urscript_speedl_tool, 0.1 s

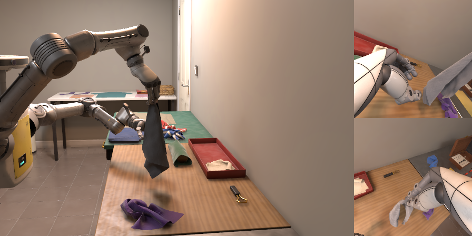R -90 196 1241, 7 94 34, 66 21 -72, 0, tips 18 46 135, 26 54 136, 8 52 136, -11 52 132. L -128 392 1418, 11 35 -93, -99 -1 -12, 35, tips 14 -25 134, 25 -76 135, 7 -76 135, -11 -76 132. Base. Camera 571, 0 21 98, 100 -1 0

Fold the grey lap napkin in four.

speedl(in_tool([0.004, -0.009, 0.002, -0.20, 0.01, 0.61]), a=5) # right
rq_move(255) # right
set_thumb([0.000, 0.000, 0.000]) # right
set_index([0.000, 0.000, 0.000]) # right
set_middle([0.000, 0.000, 0.000]) # right
set_ring([0.000, 0.000, 0.000]) # right
speedl(in_tool([-0.032, 0.003, 0.037, 0.01, 0.12, 0.01]), a=5) # left
rq_move(169) # left
set_thumb([0.000, 0.000, 0.000]) # left
set_index([0.000, 0.000, 0.000]) # left
set_middle([0.000, 0.000, 0.000]) # left
set_ring([0.000, 0.000, 0.000]) # left
set_base([0.000, 0.000, 0.00])
